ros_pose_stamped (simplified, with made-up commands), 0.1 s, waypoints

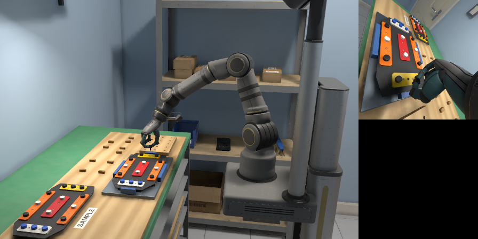R 481 -37 70, 0 0 -100, 71 70 0, 5, tips 15 26 90, 15 50 92, 5 38 53. Base. Camera 155 1283 608, 15 -94 -30, -99 -16 1
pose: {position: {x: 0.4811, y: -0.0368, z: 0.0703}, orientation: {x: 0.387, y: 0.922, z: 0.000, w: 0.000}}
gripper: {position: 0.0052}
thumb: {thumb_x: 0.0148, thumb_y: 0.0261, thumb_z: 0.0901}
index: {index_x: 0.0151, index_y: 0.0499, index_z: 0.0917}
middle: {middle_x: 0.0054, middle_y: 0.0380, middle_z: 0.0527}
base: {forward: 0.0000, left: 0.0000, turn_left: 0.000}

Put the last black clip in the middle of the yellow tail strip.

pose: {position: {x: 0.4836, y: -0.0208, z: 0.0620}, orientation: {x: 0.387, y: 0.922, z: 0.001, w: 0.001}}
gripper: {position: 0.0000}
thumb: {thumb_x: 0.0156, thumb_y: 0.0337, thumb_z: 0.0869}
index: {index_x: 0.0162, index_y: 0.0427, index_z: 0.0881}
middle: {middle_x: 0.0054, middle_y: 0.0380, middle_z: 0.0526}
base: {forward: 0.0000, left: -0.0001, turn_left: 0.000}
